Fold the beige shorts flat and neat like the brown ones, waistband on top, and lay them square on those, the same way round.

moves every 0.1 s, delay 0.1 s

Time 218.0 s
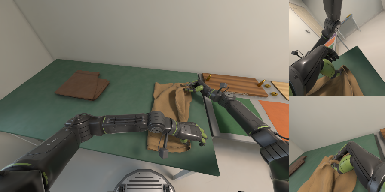C548 R561622377406531517514486598002t516526624i523543623m506543624r490543556l478541551e607600271 L551627292542591496410543509040t515480624i521425625m504426626r487426621l472423609e434603298 E500548

L492480507500498499500
L487482510
L482483512500498499500
L478484515500498499500
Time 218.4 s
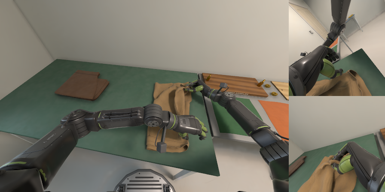C548 R561622377406531517514486598002t516526624i523543623m506543624r490543556l478541551e607600271 L548618296543590497410543507040t515480625i521425625m504426626r487426621l472423609e431599300 E500548

L475486517500498498500
L473488519500498498500
L472489520500498499500
L472490521500498499500e474487498
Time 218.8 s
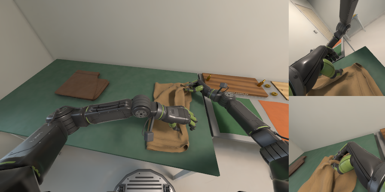C548 R561622377406531517514486598002t516526624i523543623m506543624r490543556l478541551e607600271 L538613303545589499411545504040t515480625i521425625m504426626r487426621l472423609e421595300 E500548

L473493520500498499500e476489496
L476496520500498498500e480493495
L478498520500498498500e483496494
L478500520
